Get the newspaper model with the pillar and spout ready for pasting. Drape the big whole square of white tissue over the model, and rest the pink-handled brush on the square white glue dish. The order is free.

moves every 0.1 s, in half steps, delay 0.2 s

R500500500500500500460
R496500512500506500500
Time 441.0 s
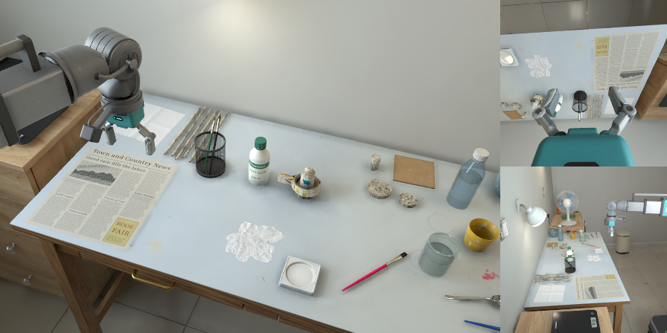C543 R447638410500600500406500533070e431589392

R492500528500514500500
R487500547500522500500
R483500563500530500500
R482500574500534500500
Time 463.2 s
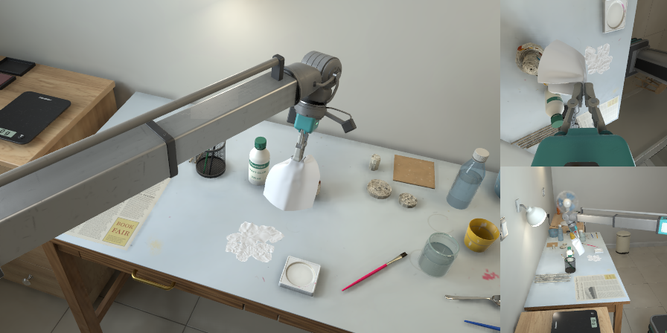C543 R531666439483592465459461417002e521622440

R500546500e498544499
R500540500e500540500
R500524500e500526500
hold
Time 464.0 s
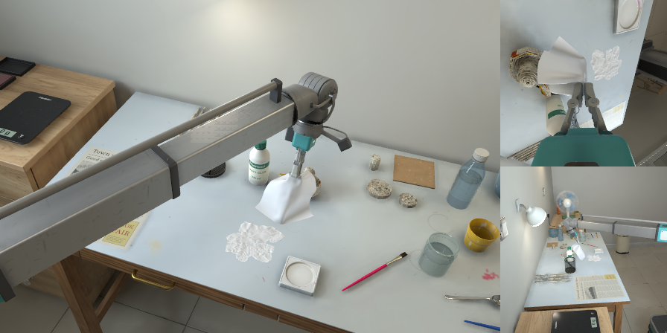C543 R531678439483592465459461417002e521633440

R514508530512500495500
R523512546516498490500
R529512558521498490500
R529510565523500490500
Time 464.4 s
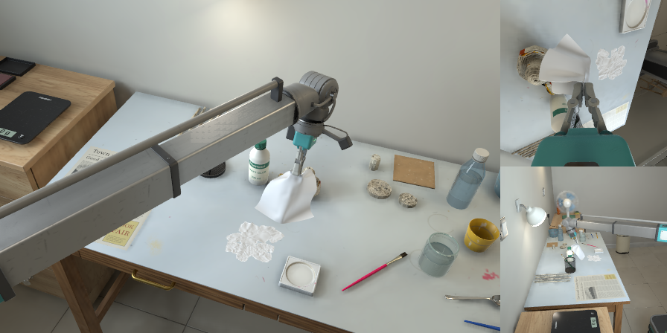C543 R533679443486594470458467415002e522633443

R532508564524500488500
R530506563524500488500
R529504562522500489500
R524502553518500491500
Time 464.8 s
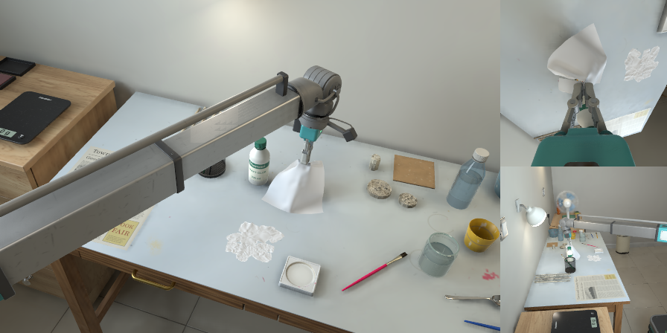C543 R541682459495599490456488411002e525633449

R518500539514500494500
R509500518509500496500
hold
hold
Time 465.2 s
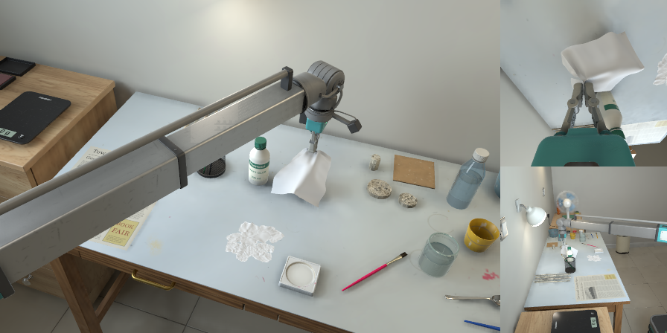C543 R545682468500600499456499410002e527633452

hold
hold
R500500500500500500528
hold
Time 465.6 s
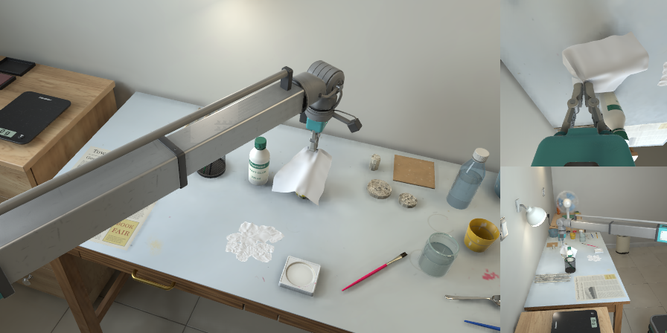C543 R545682468500600500456500410002e526633452

hold
hold
hold
hold
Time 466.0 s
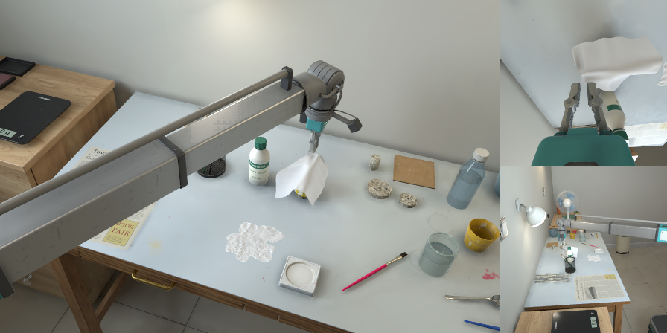C543 R545682468500600500456500410018e526633452

hold
hold
hold
R500494500
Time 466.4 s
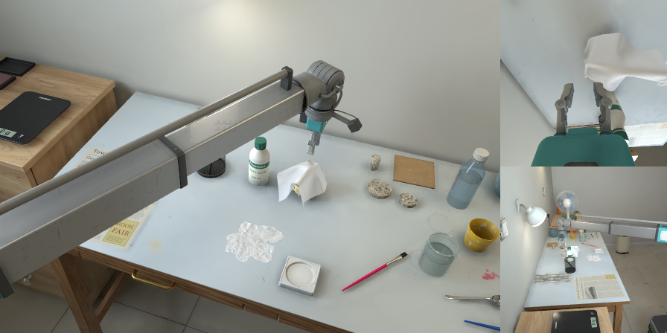C543 R545682468500600500456500410030e526633452

R500482500e502482501
R500466500e502468501
R501454498e502458501
R501450498e502456501
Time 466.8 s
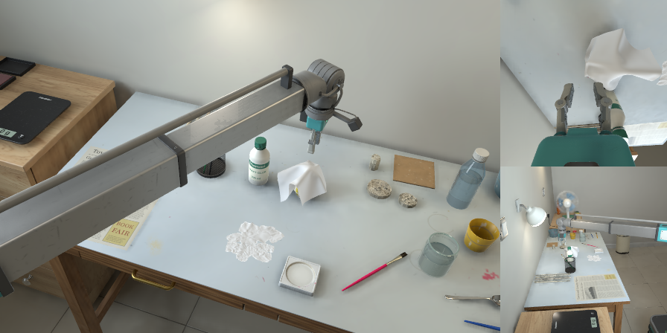C543 R545679468500600500456500410030e526629452

R500456500e500456500
R500470500e499472502
hold
hold
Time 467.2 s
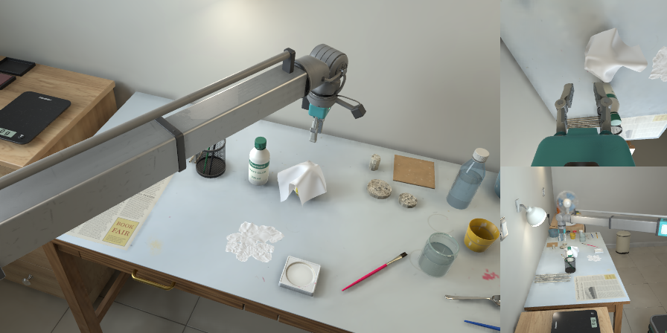C543 R545670468500600500456500410030e527621452

hold
R503500490500508500500
R509500478499518502500
R515500467499526502500
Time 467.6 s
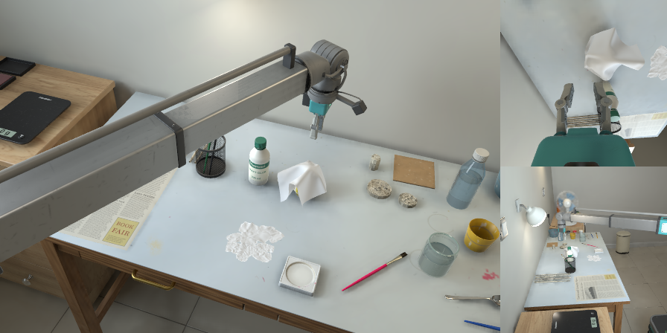C543 R545669467500600500455500410030e527621451

R518500460500532500500
R519500454500536500500
R519500454500538500500
R520500456500538500500
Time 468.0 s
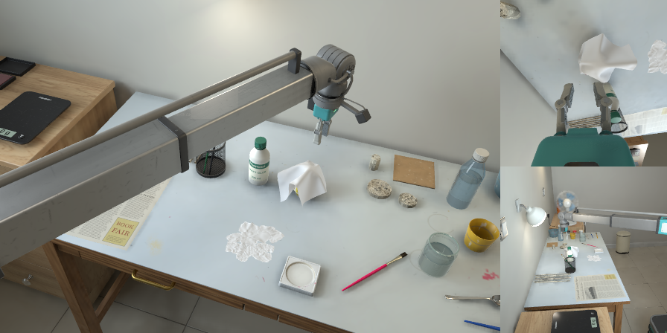C543 R549669458500600500435500424030e530621443

R520500456500536500500
R520500456500536500500
R518500457500536500500
R519500456500536500500
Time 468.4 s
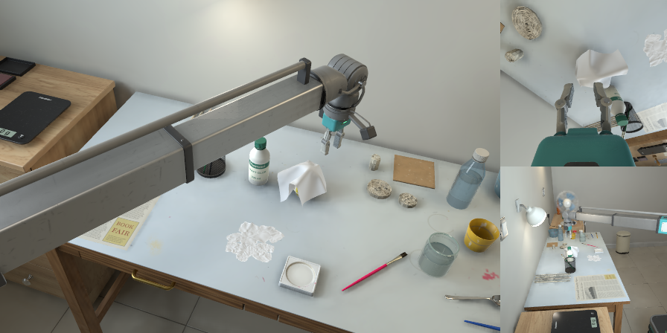C543 R553669450500600500418500443030e534621434

R521500455500536500500
R520500456500536500500
R520500456500536500500
R519500454500536500500
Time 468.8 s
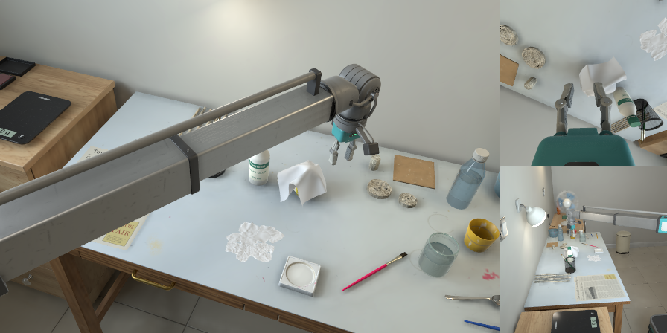C543 R558669439499600500404500472030e538621425

R519500456500536500500
R520500456498536499500
R520500456498536499500
R519500456500536500500
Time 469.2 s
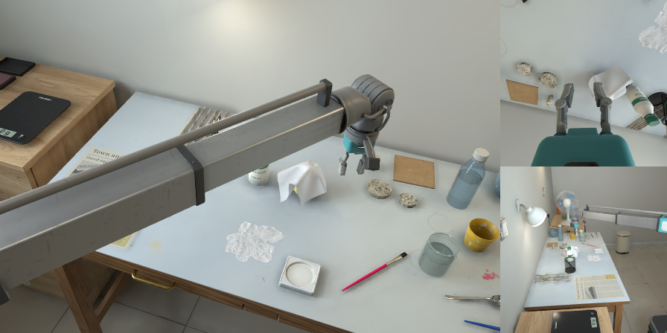C543 R562669430500600501400500496030e542621416

R519500456500536500500
R520500456500536500500
R520500456500536500500
R520500456500536500500
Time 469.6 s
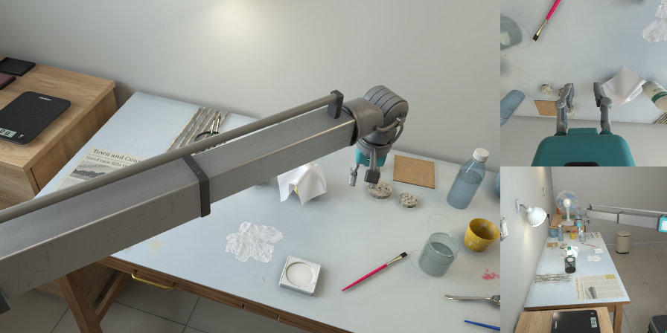C543 R566669420500600500403500524030e546621407

R519500456500536500500
R519500456500536500500
R520500456500536500500
R521500455500536500500
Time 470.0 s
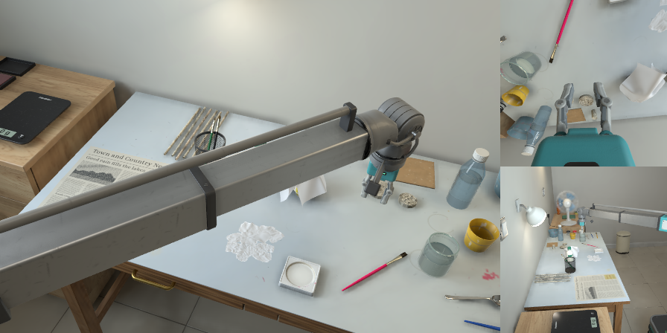C543 R570669410500600500413500550030e549621398

R519500456500536500500
R519500456500538500500
R519500458500536500500
R516500465500528500500
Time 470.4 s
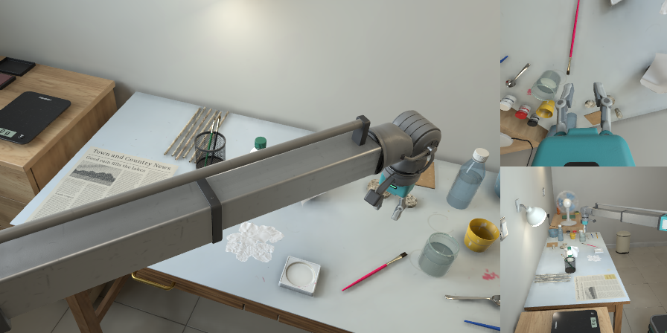C543 R575669399500600501434499575030e553621389

R511500474498520499500
R507500486498512499500
R502500496500504500500
hold
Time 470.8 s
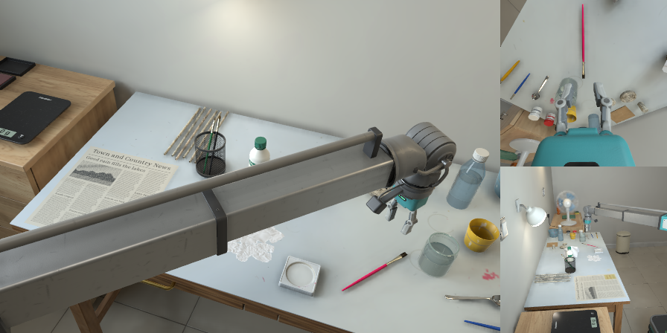C543 R578669394500600500447500585030e556621384

hold
hold
R500506500e500508500
R500520500e500520500
R500534500e500534500
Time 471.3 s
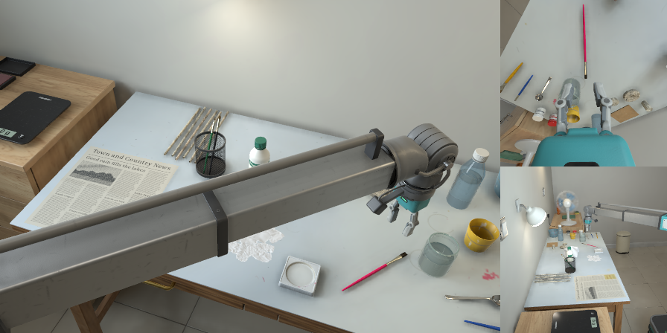C543 R578670393500600500447500585030e556621384

R500546500e500540500
R500554500e500544500
R500554500e500544500
R500556500e500542500
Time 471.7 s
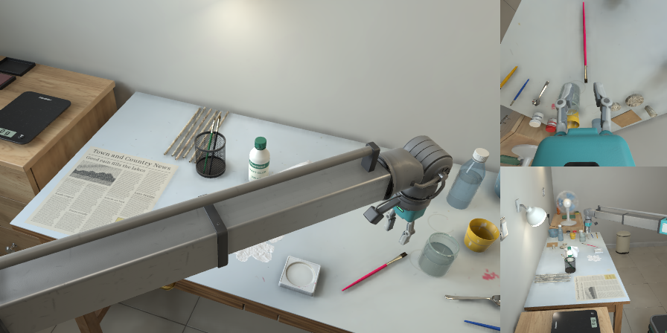C543 R578679393500600500447500585030e556630384

R500556500e500542500
R500556500e500542500
R500556500e500542500
R500556500e500542500
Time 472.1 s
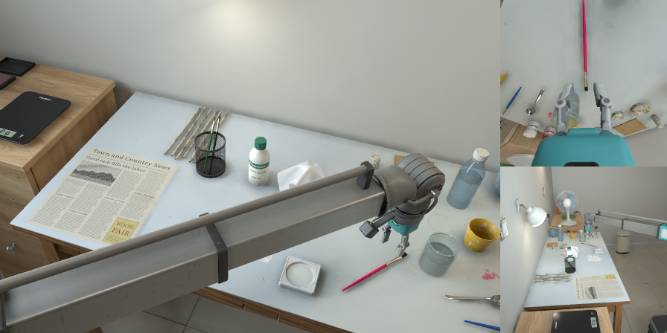C543 R578689393500600500447500585030e556640384

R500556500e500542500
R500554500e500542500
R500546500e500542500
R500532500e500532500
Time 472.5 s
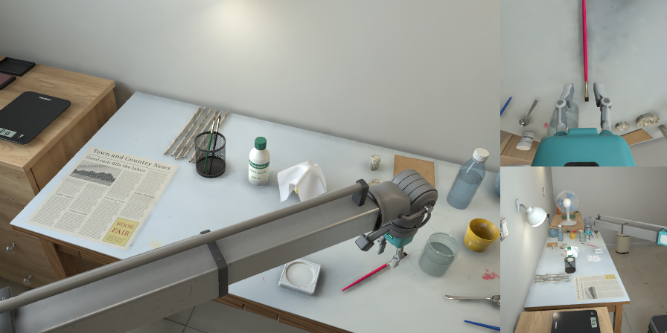C543 R578700393500600500447500585030e556650384

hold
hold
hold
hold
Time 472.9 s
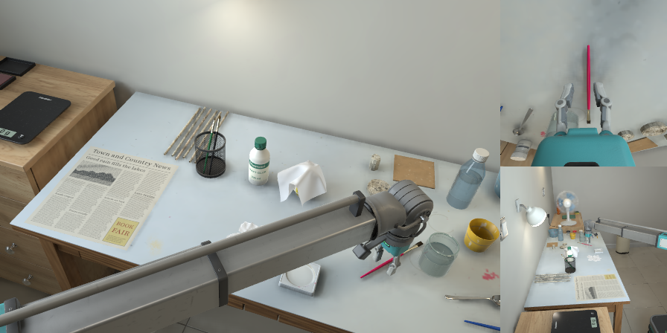C543 R578703393500600500447500585030e556654384

R502500501
R509500509
R519500519
R533500528
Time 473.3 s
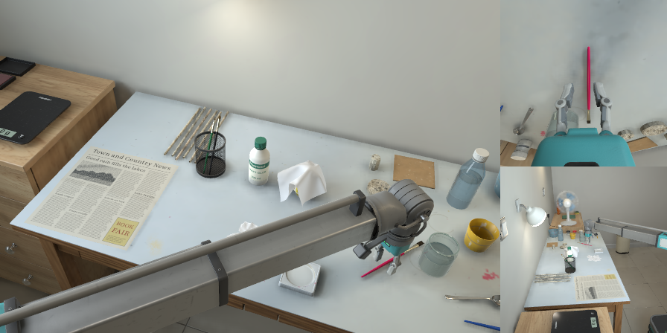C543 R579703394500600500447500585030e556654385

R540500532
R536500530500502500500
R527500523
R512500511
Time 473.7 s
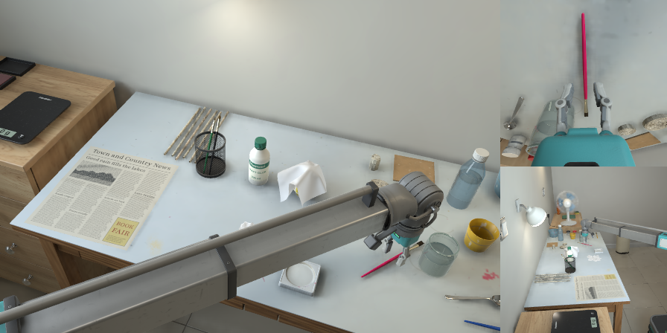C543 R587703401500600500448500585030e564654391

R503500504
hold
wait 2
R500510500e502510501
R500522500e502522501
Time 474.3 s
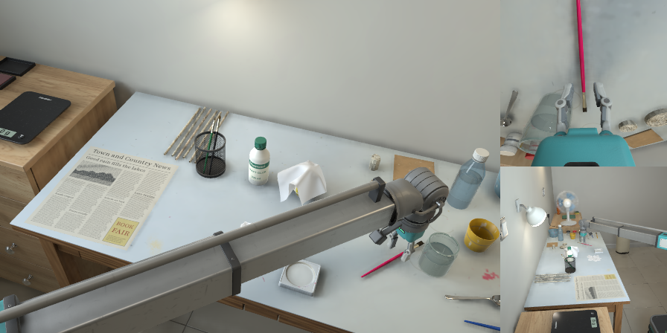C543 R588703402500600500448500585030e566654393

R500528500e502528501
R500520500e502520501
hold
hold
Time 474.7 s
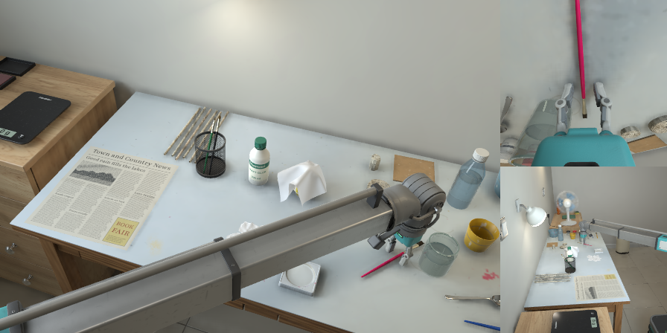C543 R588707402500600500448500585031e566659393

hold
hold
R500500500499500502490
R500500500499500502490
R500500500500500500490
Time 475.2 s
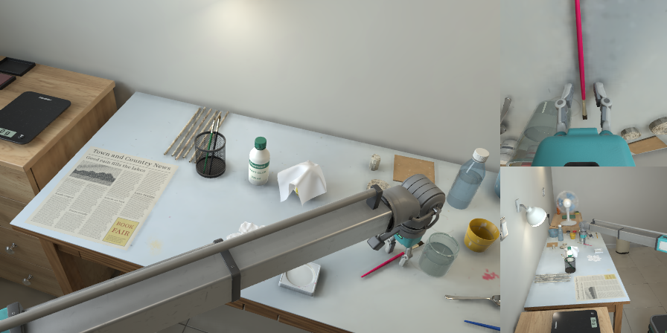C543 R588707402500600500448500585030e566659393

R500502500500500500490
R500502500500500500483
hold
hold
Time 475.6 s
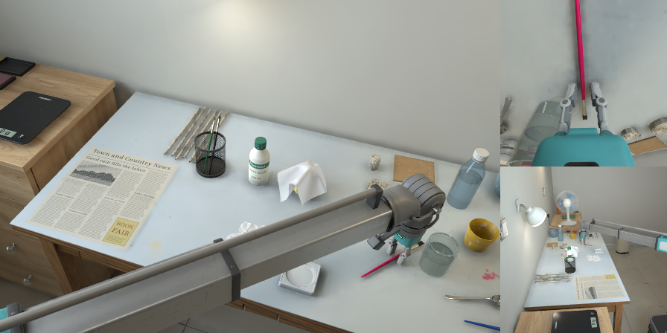C543 R588707402500600500448500585018e566659393

hold
hold
hold
hold
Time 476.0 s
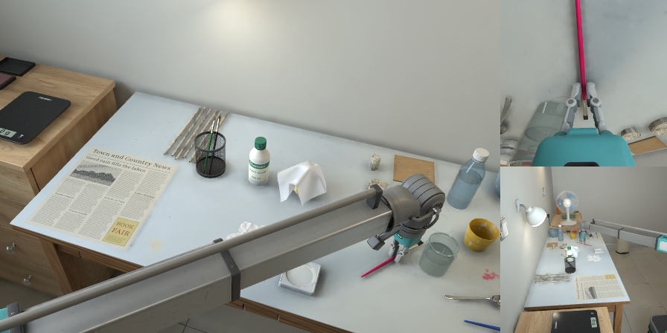C543 R588707402500600500448500585006e566659393

hold
R502498501
R502486501e500484500
R502470501e500470500
R500462500e500464500
R500470500e500472500
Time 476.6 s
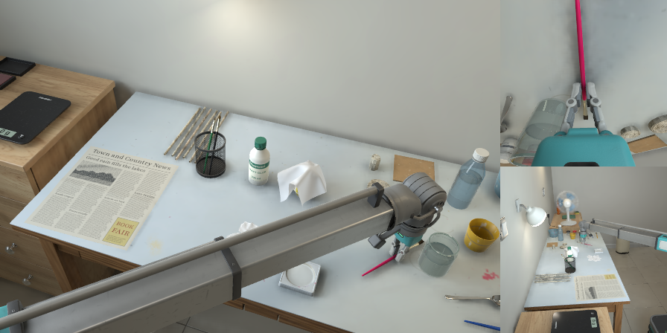C543 R588704402500600500448500585006e566655393

hold
hold
hold
hold
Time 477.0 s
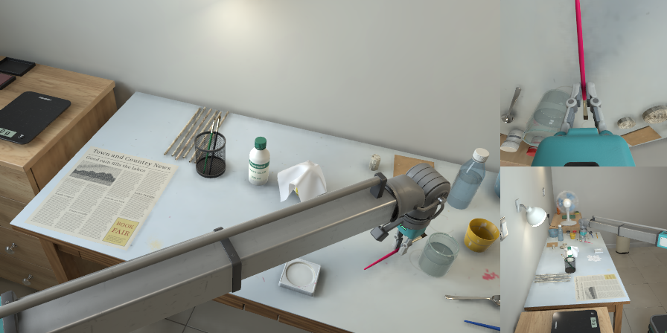C543 R588701402500600500448500585006e566652393

R496500498
R477500497
R451500495
R423498492
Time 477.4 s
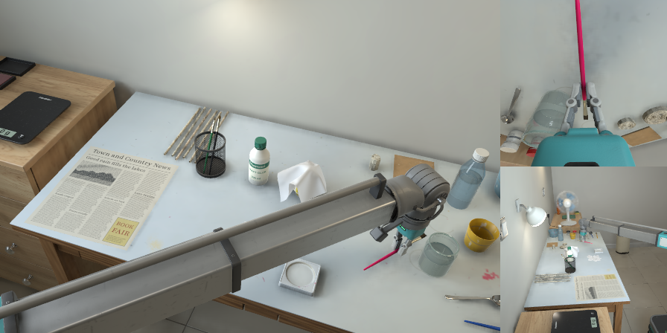C543 R586701402500600500448500585006e564652392

R407500488
R398498483
R399500477
R402500472
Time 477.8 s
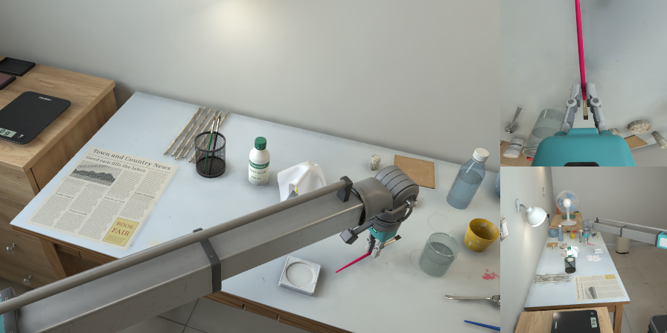C543 R564701399500600500448500585006e545652389

R404500468
R405500466
R407500467
R422500473500500500500
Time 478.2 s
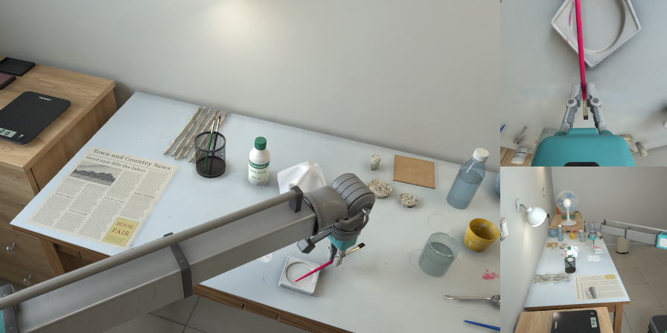C543 R545701393500600500448500585006e523652382

R445500480
R472500488
hold
hold
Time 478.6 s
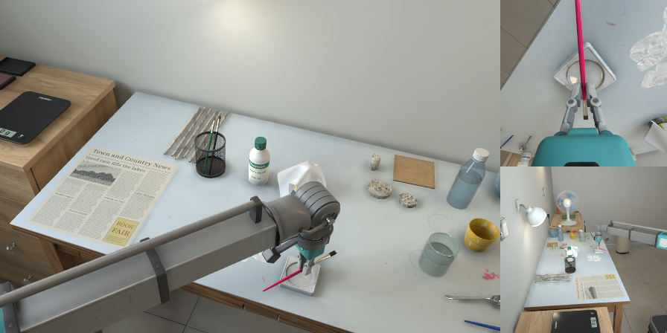C543 R532700388500600500448500585006e510652377

hold
R500500500
R500508500e500508500
R500518500e500518500
R500520500e500520500
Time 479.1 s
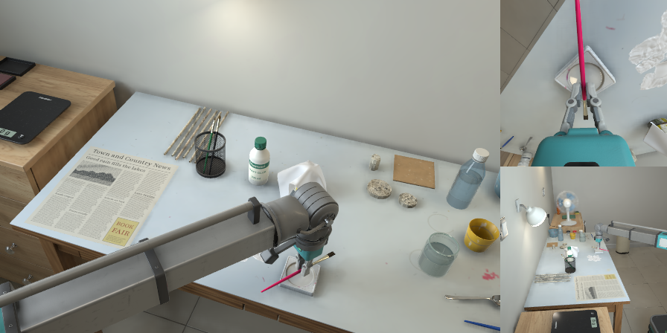C543 R532701388500600500448500585006e511652377

R500512500e500512500
R500502500
hold
hold
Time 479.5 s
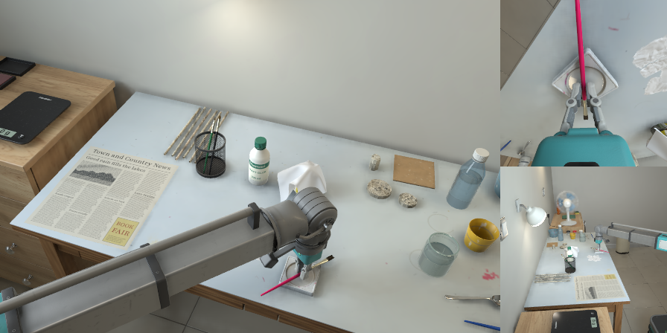C543 R532704388500600500448500585006e511655377

hold
R500500500500500500524
hold
hold
hold
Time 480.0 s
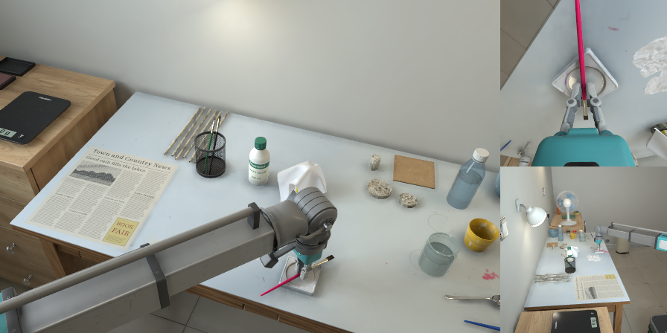C543 R532704388500600500448500585011e511655377

hold
hold
hold
hold
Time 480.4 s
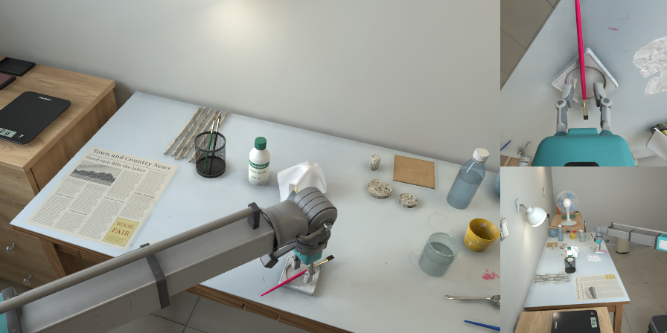C543 R532704388500600500448500585030e511655377

R500496500
R500486500e500486500
R500470500e498472499
R500456500e498460499
R500446500e498456499
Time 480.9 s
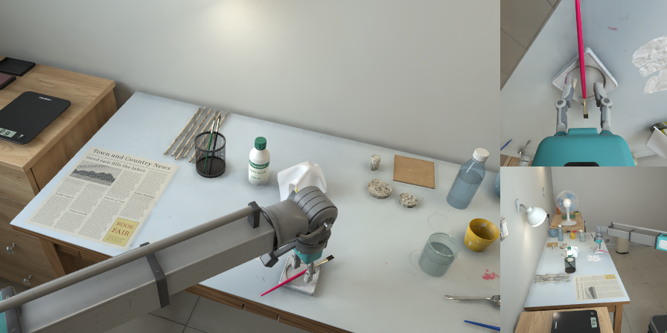C543 R532701388500600500448500585030e511652377

R500442500e498456499
R500442500e498458499
R500444500e498458499
R500444500e498458499
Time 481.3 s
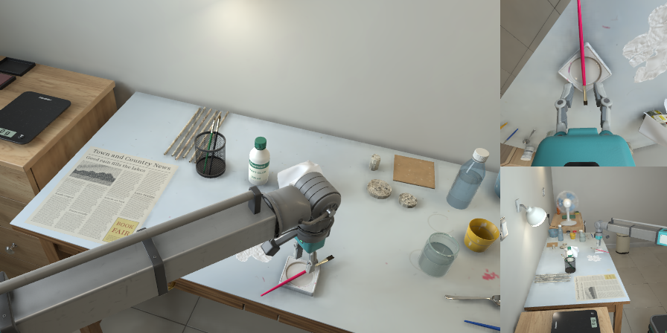C543 R532692388500600500448500585030e511642377

R500444500e498458499
R500452500e498458499
R500466500e498468499
hold
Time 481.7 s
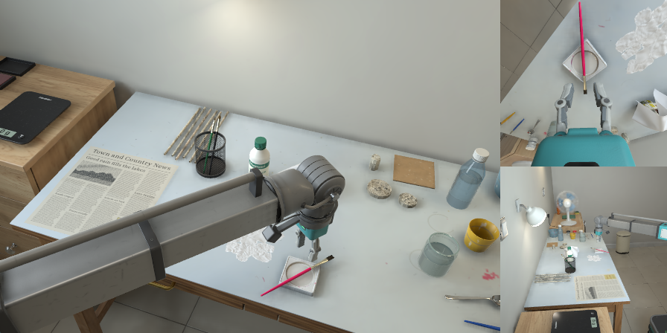C543 R533682388500600500448500585030e511632378

hold
hold
hold
hold
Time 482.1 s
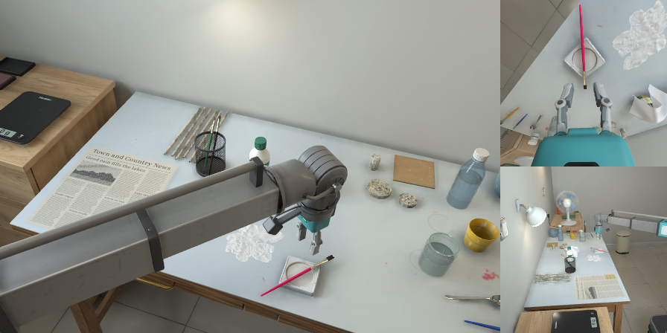C543 R533679388500600500448500585030e511630378

hold
hold
hold
hold
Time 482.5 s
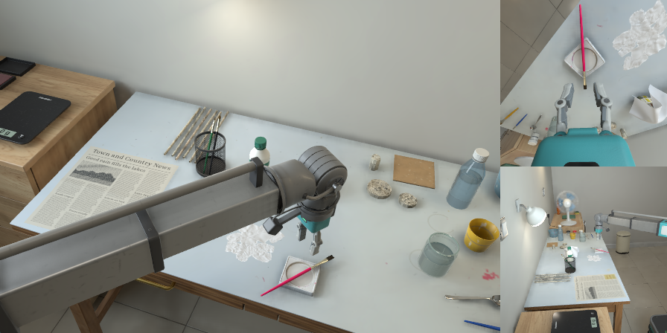C543 R533679388500600500448500585030e511630378

hold
hold
hold
hold
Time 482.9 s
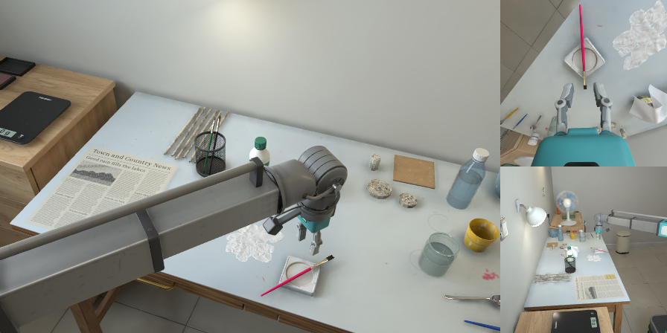C543 R533679388500600500448500585030e511630378

done
